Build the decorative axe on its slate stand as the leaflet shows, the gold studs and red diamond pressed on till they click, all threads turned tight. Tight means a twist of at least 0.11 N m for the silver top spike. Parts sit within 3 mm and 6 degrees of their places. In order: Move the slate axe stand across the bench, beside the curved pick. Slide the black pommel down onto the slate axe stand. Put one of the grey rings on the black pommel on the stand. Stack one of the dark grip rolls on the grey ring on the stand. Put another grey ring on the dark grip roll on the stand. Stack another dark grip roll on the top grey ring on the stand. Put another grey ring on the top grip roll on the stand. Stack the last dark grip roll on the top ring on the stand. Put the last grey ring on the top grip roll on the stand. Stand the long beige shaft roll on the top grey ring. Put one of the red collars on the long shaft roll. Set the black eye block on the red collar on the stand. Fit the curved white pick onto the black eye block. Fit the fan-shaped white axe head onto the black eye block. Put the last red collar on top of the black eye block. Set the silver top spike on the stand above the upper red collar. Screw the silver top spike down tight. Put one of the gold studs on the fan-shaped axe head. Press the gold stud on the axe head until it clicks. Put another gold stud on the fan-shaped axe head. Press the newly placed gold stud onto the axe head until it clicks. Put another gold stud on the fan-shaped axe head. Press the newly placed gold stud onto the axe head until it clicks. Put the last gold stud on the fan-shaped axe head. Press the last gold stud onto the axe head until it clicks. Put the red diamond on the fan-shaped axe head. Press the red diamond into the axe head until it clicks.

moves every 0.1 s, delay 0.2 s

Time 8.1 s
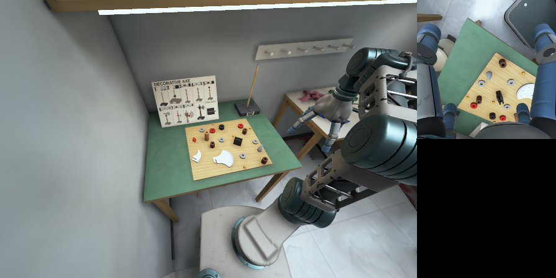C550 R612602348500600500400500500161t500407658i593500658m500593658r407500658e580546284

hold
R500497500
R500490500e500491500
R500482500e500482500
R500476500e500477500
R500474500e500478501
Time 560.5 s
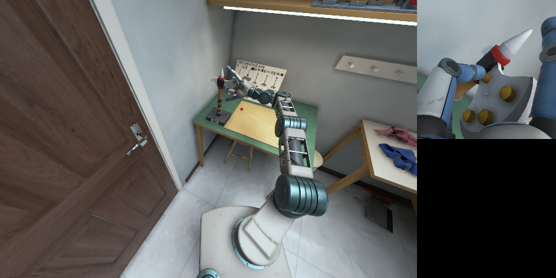C550 R534613458424509564565500576015t500484656i603500654m500518656r397500653e588601351

Ri499500500r504500502
Ri498500501
hold
Rt500521487m500464474
hold
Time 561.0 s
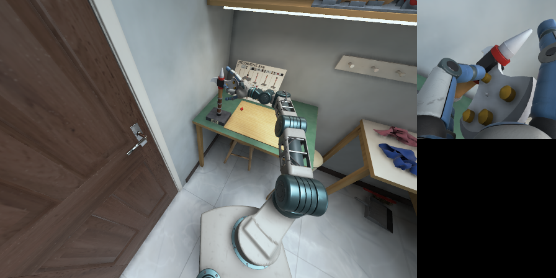C550 R534613458424509564565500576015t500484656i598500656m500518656r402500656e588601351

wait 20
Rm500464473
hold
hold
Rt500521488
hold
hold
Rt500521487
hold
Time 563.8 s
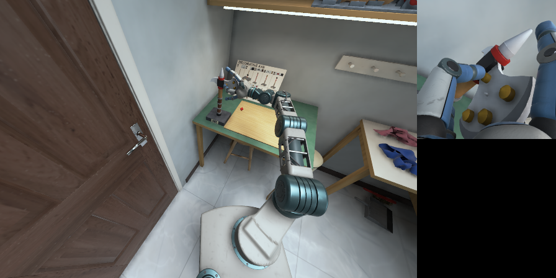C550 R534613458424509564565500576015t500484656i597500656m500517656r402500656e588601351

Rm500464474
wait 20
Rm500464473
hold
hold
hold
hold
hold
hold
hold
Rt500511495m500480489
Rt500501500m500501500
Rt500498500m500502500
Rt500496500m500504500
Rt500489500i508500496m500509500r492500496
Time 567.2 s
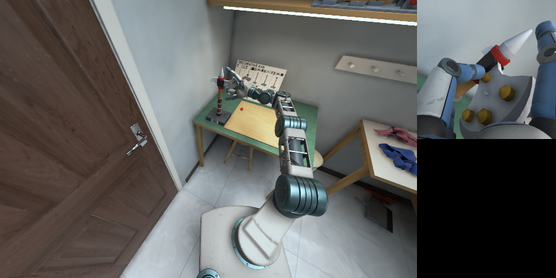C550 R534613458424509564565500576018t500483657i597500656m500519657r402500656e588601351

Rt500487500i515500491m500511500r485500491
Rt500491501i518500488m500508501r483500490
Ri517500488r486500490
R501500499i513500490r487500490
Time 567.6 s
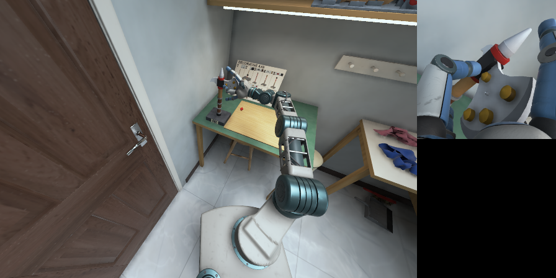C550 R534613458424509565565500576038t500471657i606500651m500528657r393500651e588601351

R505499497i509500493r490500492
R512499492e509501492
R519499487i503500498
R526498482
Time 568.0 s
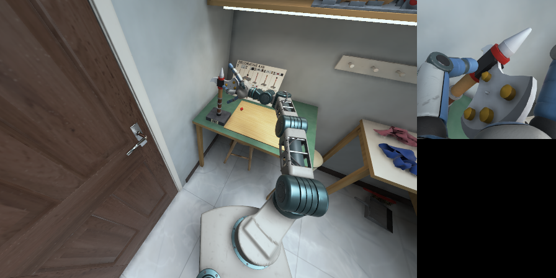C550 R536613457424509565565500576042t500470658i622500640m500530658r378500640e589601349

R530498480i501500499
R531498479
R530498479
R526499482
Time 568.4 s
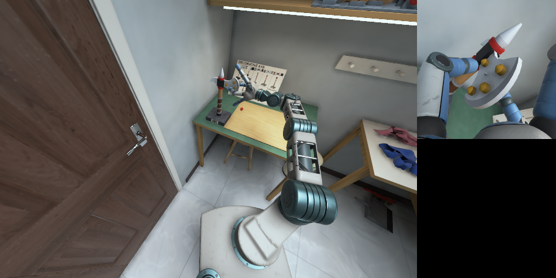C550 R547612449424509565565500576042t500470658i624500638m500530658r376500638e597599343

R521499486e514503490
R513500492e508503492
R505500496
hold
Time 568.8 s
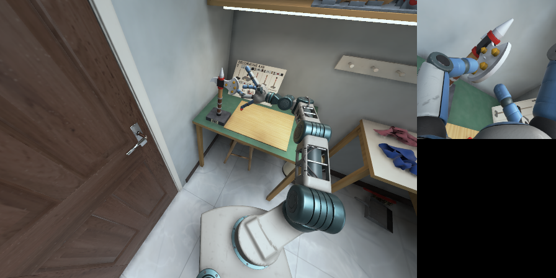C550 R557612442424509565565500576042t500470658i624500638m500530658r376500638e603599337

hold
hold
hold
Rt500491503i496500504m500509503r504500503
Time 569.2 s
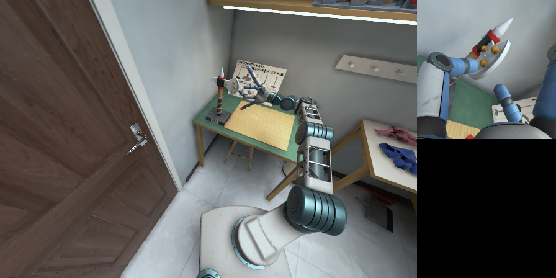C550 R557611442424509565565500576042t500470658i624500638m500530658r376500638e603598337

Rt500471506i486500511m500529506r513500510
Rt500454503i476500516m500546503r523500515
Rt500448497i474500516m500554497r526500515
Ri480500510m500540494
Rt500481495i489500505
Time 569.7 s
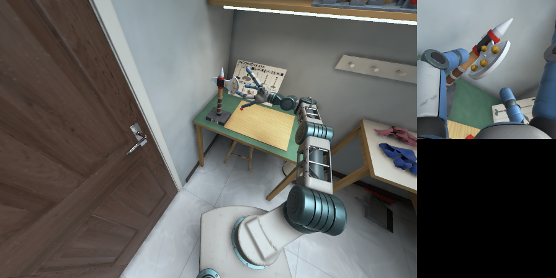C550 R557611442424509564565500576109t500434663i609500650m500562663r391500650e603598337

Rr504500502
hold
R501501499500500499500t500506500i493500501m500495500r508500501
R504509496498502494500t500512500i487500500m500488500r514500501
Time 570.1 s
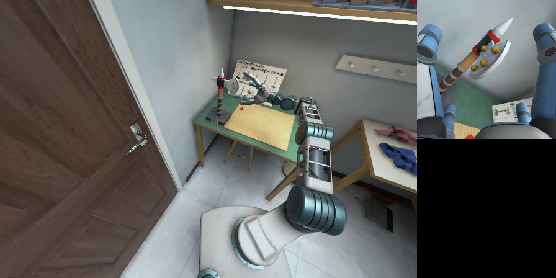C550 R557611442424509565565500576161t500407657i594500657m500593658r406500657e603598337

R507518491494504487500t500512500i488500500m500488500
R510527485491506479500t500511500i489500500m500489500r511500500
R513534483489508474500t500511500i489500500m500489500r510500500
R514538482488509471500t500512500i489500500m500489500r511500500
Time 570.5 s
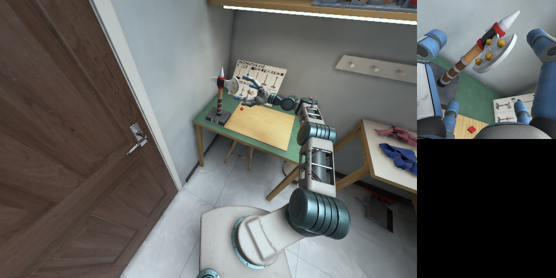C550 R559617440429522567567496574144t500419658i582500658m500582658r419500658e602593331

R515539481487509470500t500511500i489500500m500489500r511500500e479478472
R514540481487509470500t500511500i489500500m500489500r510500500e475484477
R514540481488510470500t500511500i489500500m500489500r510500500e470488481
R513540482489510470500t500511500i489500500m500489500r510500500
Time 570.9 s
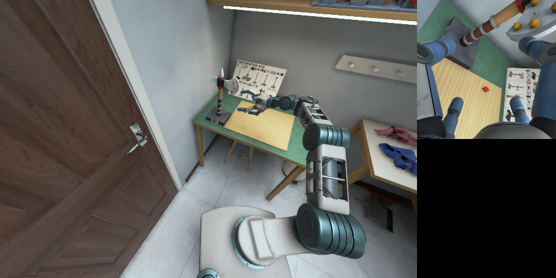C550 R566634432453557567571479567118t500433658i570500658m500570658r431500658e595584319

R511537483489509472500t500512500i489500500m500489500r511500500
R509529487492507477500t500512500i489500500m500489500r511500500
R507521491494506484500t500512500i488500500m500488500r511500500
R504511496497504491500t500512500i488500500m500488500r512500500
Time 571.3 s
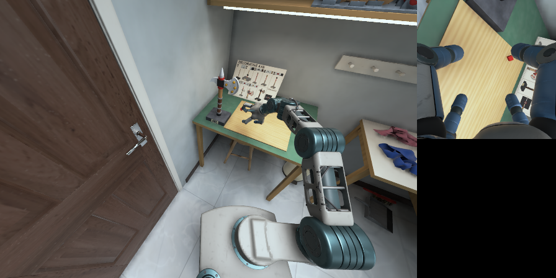C550 R573651424489579560567461564092t500447658i557500658m500557658r442500658e582581315

Rt500513500i488500500m500488500r513500500
Rt500513500i487500500m500487500r513500500
Rt500513499i487500499m500487499r514500499
Rt500506499i487500499m500487499r514500499
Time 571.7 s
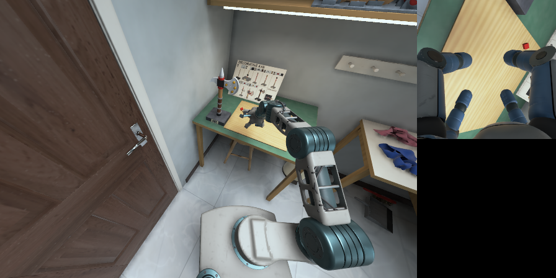C550 R574655422500582558565456562063t500462658i544500658m500543658r456500658e579582316

Rt500505500i489500500m500492500r512500500
Rt500507498i490500497m500490497r510500497
R500500500t500502500i496500500m500495500r504500500
Rt500507497i488500495m500487495r512500495
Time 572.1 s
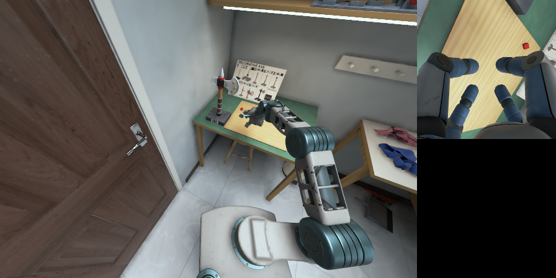C550 R574655423500582558565456562040t500472657i529500657m500530657r471500658e579582316

Rt500498501i500500501m500500501r500500501 B506500499
Rt500505499i493500498m500494498r507500498 B518500498
R500502502t500496502i505500503m500505503r495500503 B531500496
Rr496500502 B542500494
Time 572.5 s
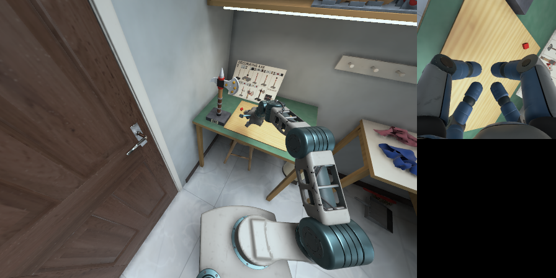C550 R574654423500582558565456562027t500476656i522500655m500522655r478500655e579582318

B551500492
B557499491
Rm500501500 B561499490
B563499491
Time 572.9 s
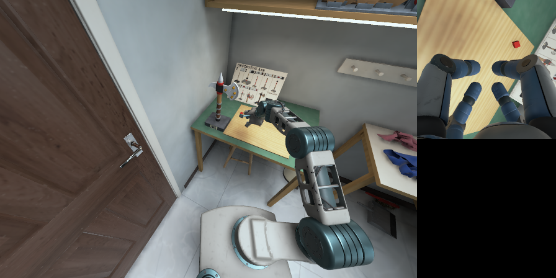C550 R574655423500582558565456562033t500474657i526500657m500526658r475500657e580582319

B561499493
B556500493
B549500494
B540500494
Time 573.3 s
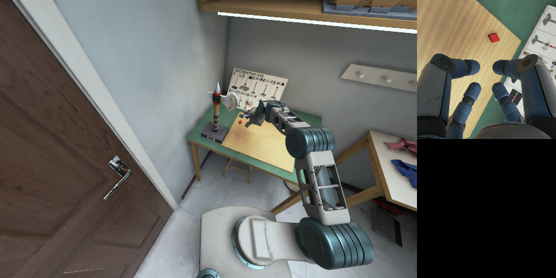C550 R574655422500582557565456562034t500473657i526500658m500526657r474500658e579582318

B529500495
B516500498
hold
hold
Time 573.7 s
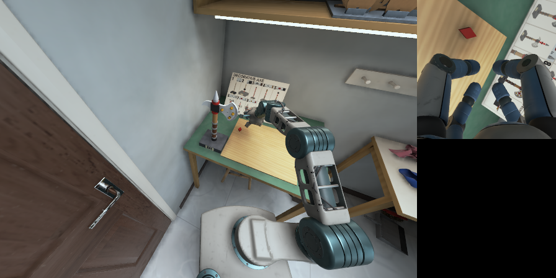C550 R574655422500582557565456562034t500473657i526500658m500526657r474500658e579582316

hold
hold
R500500500
hold
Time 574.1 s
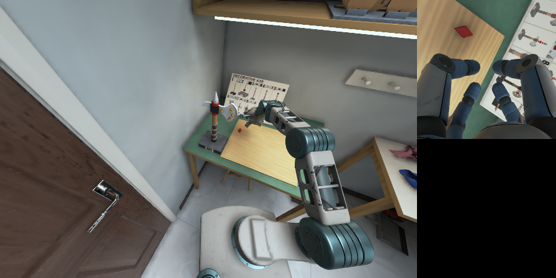C550 R574655423500582558565456562034t500473657i526500658m500526657r474500658e579582316

hold
hold
R495506503493504502500
R490514506486508504500
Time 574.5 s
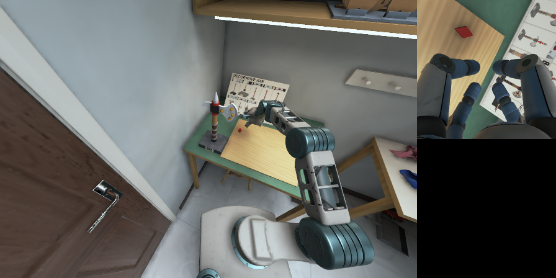C550 R574655423500582558565456562034t500473657i526500658m500526657r474500658e579582316

R484523510479512506500
R482526510474516507500
R481527511473517505500
R481526511474517503500
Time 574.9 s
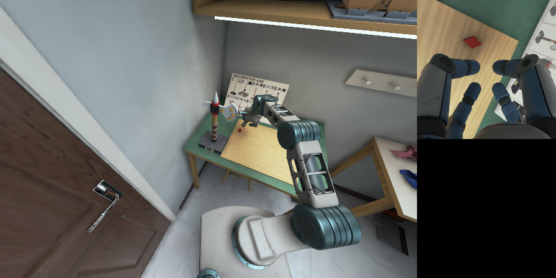C550 R569663425500594533578479559034t500473657i526500658m500526657r474500658e576587334

R484521508479514502500
R489515505485510501500
R495508502492505500500
hold
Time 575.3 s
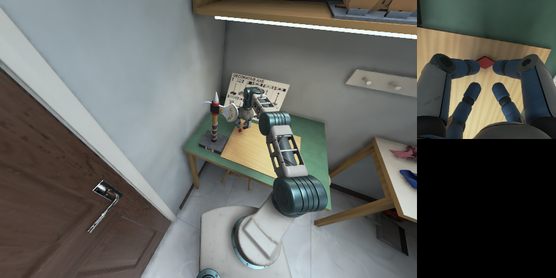C550 R562673427500600502589499546034t500473657i526500658m500526657r474500658e568597355

hold
hold
hold
hold
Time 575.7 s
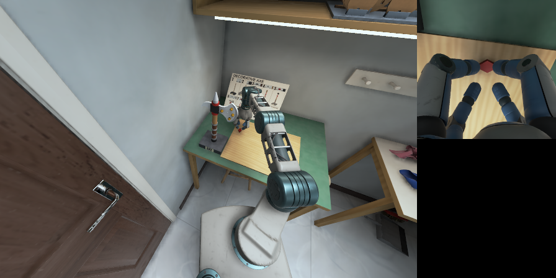C550 R562673428500600500590500545034t500473657i526500658m500526657r474500658e566599356

hold
R501499501
hold
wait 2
R499509500
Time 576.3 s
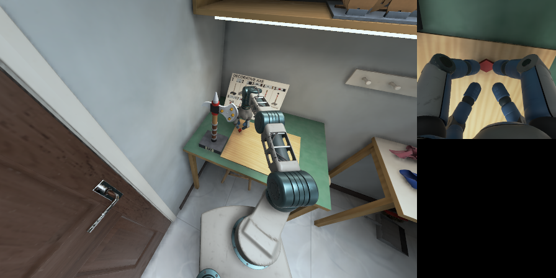C550 R562673428500600500590500545034t500473657i526500658m500526657r474500658e566599357

R499517500
R500522500e500512502
R500521500e501514500
R500516499e501511500
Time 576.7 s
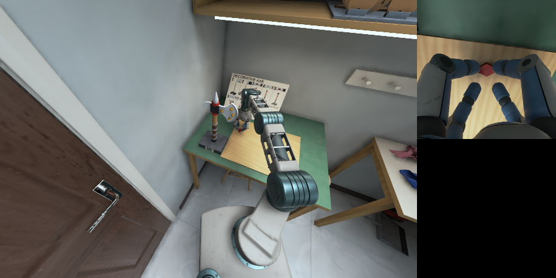C550 R562679428500600500590500545034t500473657i526500658m500526657r474500658e566601357

R500509500e500504501
R501505500
hold
Rt500506500i495500500m500494500r505500500
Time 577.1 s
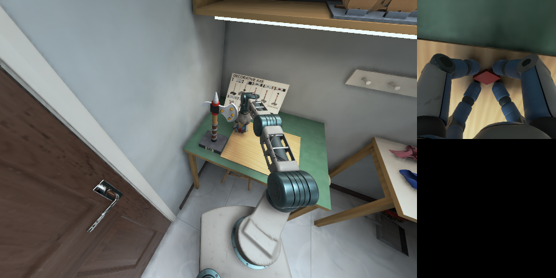C550 R562683428500600500589500545034t500473657i526500657m500526657r474500657e566604358

R500504500t500510500m500490500
Rt500505500i495500500m500495500
Rt500505500i495500500m500495500r505500500
Rt500500499i495500500m500500499r505500500
Rt500501500i499500500m500499500r501500500
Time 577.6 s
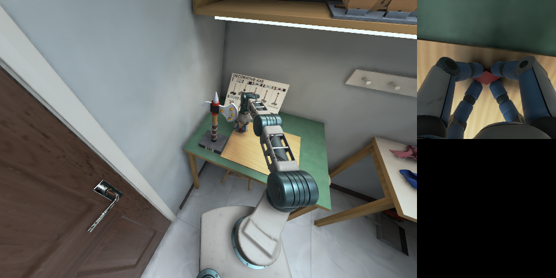C550 R562683428500600500590500545021t500480658i521500658m500520658r478500657e566604358

Rt500504498i496500497m500494497r505500497
Rt500505498i493500496m500491496r507500496
hold
Rm500493497
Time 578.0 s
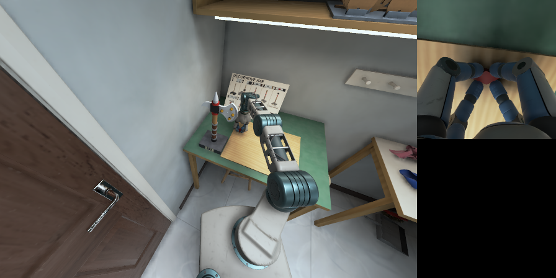C550 R562683428500600500590500545020t500481657i519500657m500519657r480500657e566604358

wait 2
R501503500
R501502500
R501501500
R501499500
R500497500
R500495500i495500498m500493497
R500495500
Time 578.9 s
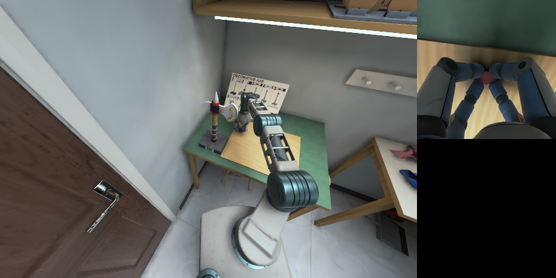C550 R562683428500600500590500545019t500481657i519500657m500519657r481500657e566603357

R500496500t500504498
hold
hold
hold
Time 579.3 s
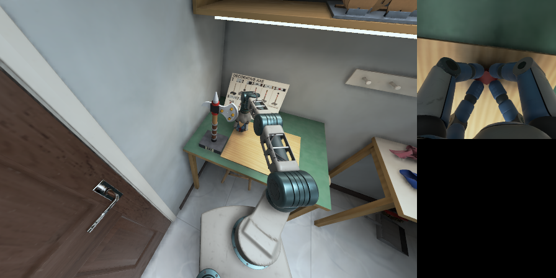C550 R562681428500600500590500545019t500482657i519500657m500519657r481500657e566603357

R503493496
R508485491
R519476481
R526472474
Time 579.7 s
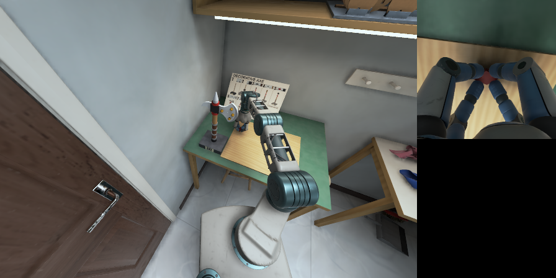C550 R563679427500600500590500545019t500482657i519500657m500519657r481500657e568600355

R526474473
R520480478e517486478
R511489488e510495487
Re503497498
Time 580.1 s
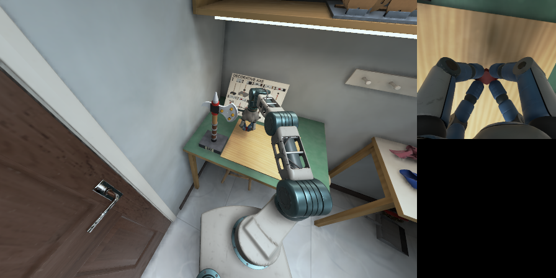C550 R572668417500600501590500545019t500482657i519500657m500519657r481500657e576591345

hold
hold
hold
R501500499 B497500500
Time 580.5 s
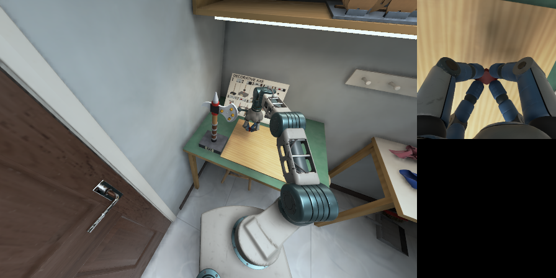C550 R574667415500600500589500545019t500482657i519500657m500519657r481500657e577590344

B488500502
B476500504
B464500506
B454500507
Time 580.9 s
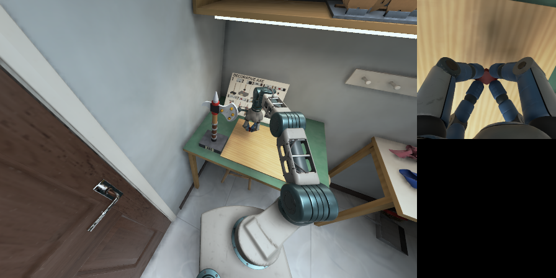C550 R574667415500600500590500545019t500482657i519500657m500519657r481500657e576590342

B446500508
B440499509
B437499510
B438499509
